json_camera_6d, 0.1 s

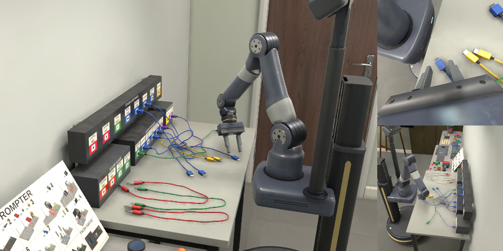R 200 107 1842, 14 96 -24, -96 7 -28, 43. Base. Camera 758, 3 -94 -34
{"arm": {"position": [0.200, 0.107, 1.842], "rotation": [0.253, -0.266, -0.930, -0.957, 0.071, -0.281], "gripper": 0.043}, "base": [0.000, 0.000, 0.000]}

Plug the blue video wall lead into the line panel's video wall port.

{"arm": {"position": [0.201, 0.113, 1.842], "rotation": [0.252, -0.268, -0.930, -0.957, 0.071, -0.280], "gripper": 0.043}, "base": [0.000, 0.000, 0.000]}
